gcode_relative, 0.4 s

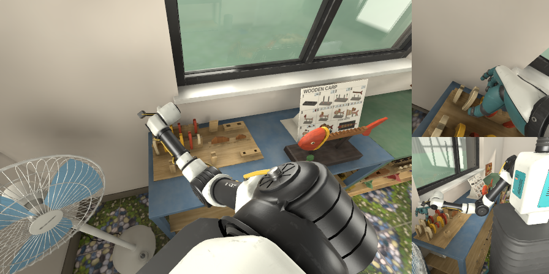R 643 -299 163, 28 10 -95, 85 -49 20, 55, tips 15 -1 125, 15 94 126, 6 43 74, -10 40 66, -21 39 60. Base. Head -43 49. Camera 50 -57 740, 48 -45 -76, -68 -73 0

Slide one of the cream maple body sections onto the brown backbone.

G91 G1 X3.4 Y-1.9 Z-8.2 A0.7 B0.8 C0.0 S50.7
M100 (thumb) -0.1 3.9 0.0
M100 (index) 0.0 -3.9 0.0
